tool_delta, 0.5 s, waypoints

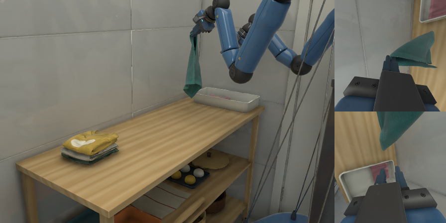R 313 221 1688, -61 78 13, -66 -59 47, 28. L 134 112 1598, -45 62 64, 36 78 -51, 3. Base. Camera 526, 1 31 95, 100 -2 0

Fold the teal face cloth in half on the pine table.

R500500500 L500500500500500500498 B503531547
